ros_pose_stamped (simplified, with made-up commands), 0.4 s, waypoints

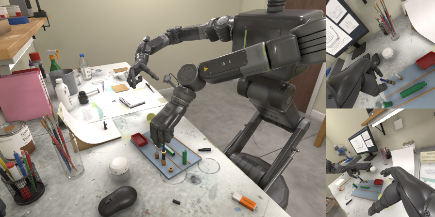R 495 -263 190, -3 87 -50, 100 4 1, 96, tips 15 -12 123, 24 106 124, 6 107 125, -10 40 66, -21 39 59. L 618 47 106, 0 1 -100, -100 -2 0, 10, tips 15 -29 124, 15 -64 126, 7 -44 75, -10 -40 66, -21 -39 60. Base. Camera 898 478 511, -48 -73 -48, -82 57 -4
right_pose: {position: {x: 0.4951, y: -0.2629, z: 0.1902}, orientation: {x: -0.600, y: -0.624, z: -0.349, w: 0.358}}
right_gripper: {position: 0.0960}
right_thumb: {thumb_x: 0.0155, thumb_y: -0.0121, thumb_z: 0.1231}
right_index: {index_x: 0.0239, index_y: 0.1060, index_z: 0.1241}
right_middle: {middle_x: 0.0061, middle_y: 0.1065, middle_z: 0.1254}
right_ring: {ring_x: -0.0099, ring_y: 0.0399, ring_z: 0.0663}
right_little: {little_x: -0.0214, little_y: 0.0390, little_z: 0.0595}
left_pose: {position: {x: 0.6184, y: 0.0472, z: 0.1061}, orientation: {x: -0.715, y: 0.699, z: 0.002, w: 0.002}}
left_gripper: {position: 0.0099}
left_thumb: {thumb_x: 0.0148, thumb_y: -0.0292, thumb_z: 0.1243}
left_index: {index_x: 0.0153, index_y: -0.0643, index_z: 0.1256}
left_middle: {middle_x: 0.0067, middle_y: -0.0438, middle_z: 0.0746}
left_ring: {ring_x: -0.0099, ring_y: -0.0400, ring_z: 0.0664}
left_little: {little_x: -0.0208, little_y: -0.0391, little_z: 0.0596}
base: {forward: 0.0000, left: 0.0000, turn_left: 0.000}

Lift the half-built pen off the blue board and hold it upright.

right_pose: {position: {x: 0.4950, y: -0.2630, z: 0.1902}, orientation: {x: -0.600, y: -0.624, z: -0.350, w: 0.359}}
right_thumb: {thumb_x: 0.0156, thumb_y: -0.0125, thumb_z: 0.1230}
right_index: {index_x: 0.0240, index_y: 0.1058, index_z: 0.1242}
right_middle: {middle_x: 0.0060, middle_y: 0.1063, middle_z: 0.1254}
right_ring: {ring_x: -0.0099, ring_y: 0.0402, ring_z: 0.0665}
right_little: {little_x: -0.0206, little_y: 0.0393, little_z: 0.0598}
left_pose: {position: {x: 0.6183, y: 0.0471, z: 0.1063}, orientation: {x: -0.715, y: 0.699, z: 0.002, w: 0.002}}
left_gripper: {position: 0.0001}
left_thumb: {thumb_x: 0.0149, thumb_y: -0.0359, thumb_z: 0.1243}
left_index: {index_x: 0.0163, index_y: -0.0554, index_z: 0.1257}
left_middle: {middle_x: 0.0066, middle_y: -0.0439, middle_z: 0.0740}
left_ring: {ring_x: -0.0098, ring_y: -0.0400, ring_z: 0.0668}
left_little: {little_x: -0.0212, little_y: -0.0392, little_z: 0.0597}
base: {forward: 0.0001, left: 0.0001, turn_left: 0.000}
